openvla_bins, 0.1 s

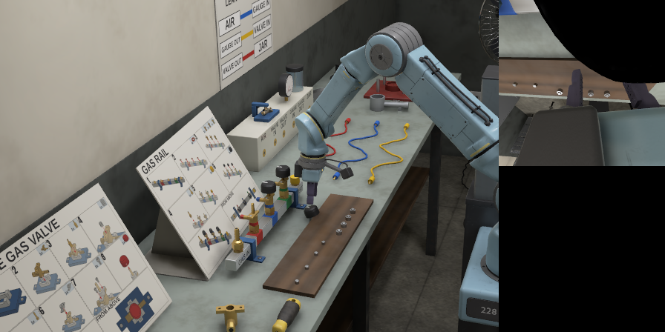R 155 83 1978, -2 94 33, 23 -32 92, 48. Base. Camera 925, -5 -92 -39

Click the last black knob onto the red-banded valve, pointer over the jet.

128 132 129 127 124 130 170 128 128 128
